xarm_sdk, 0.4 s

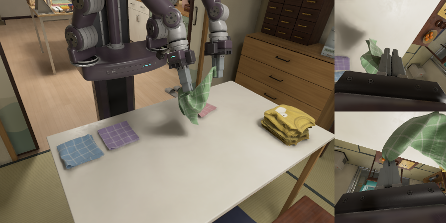R 531 23 1064, 49 0 -87, -41 88 -23, 2. L 494 199 1060, 35 -13 -93, 93 19 32, 6. Base. Camera 1063 -414 1420, -69 47 -56, 54 84 4
right.set_servo_cartesian([530.9, 22.5, 1063.6, -165.5, 25.5, -148.7])
right.set_gripper_position(20)
left.set_servo_cartesian([494.0, 198.6, 1059.6, 160.7, 11.0, 98.0])
left.set_gripper_position(57)
base.move(0.0, 0.0, 0.0)

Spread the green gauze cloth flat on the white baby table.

right.set_servo_cartesian([581.7, 48.8, 1045.9, -170.7, 30.0, -158.6])
right.set_gripper_position(0)
left.set_servo_cartesian([496.4, 259.6, 1043.1, 162.0, 9.7, 106.6])
left.set_gripper_position(35)
